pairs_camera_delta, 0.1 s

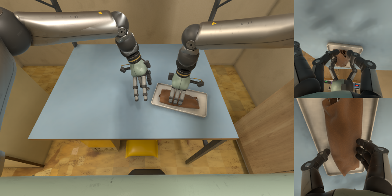R 150 -13 675, -1 62 79, -29 75 -59, 68, tips 0 -44 145, 23 42 147, 0 42 147, -23 42 147. L 7 -65 661, 38 66 65, 28 -75 59, 19, tips 0 19 145, 23 -103 129, 0 -17 147, -23 -102 129. Base. Camera 575, 0 -57 -82

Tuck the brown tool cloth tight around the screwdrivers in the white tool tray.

R: position x=-1 y=+2 z=+2 grip=+1 thumb thumb_x=+0 thumb_y=-1 thumb_z=+0 ring ring_x=+0 ring_y=+0 ring_z=+0 | L: position x=+0 y=+0 z=+0 thumb thumb_x=+0 thumb_y=+0 thumb_z=+0 index index_x=+0 index_y=+0 index_z=+1 middle middle_x=+0 middle_y=+0 middle_z=+0 ring ring_x=+0 ring_y=+0 ring_z=+0 | base forward=+0 left=+0 turn_left=+0.0
